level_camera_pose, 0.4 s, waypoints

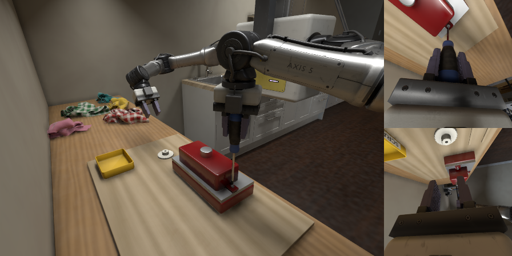R -168 253 752, 38 74 -55, 82 0 57, 34. L 95 190 419, 0 100 0, 92 0 -39, 29. Base. Camera 427, -1 40 92, 100 3 0
R458563438538574445582500557034 L524548355500600500592500461029 B500500500

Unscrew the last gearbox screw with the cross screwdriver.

R458563438538575445582500557034 L524547355500600500519500402000
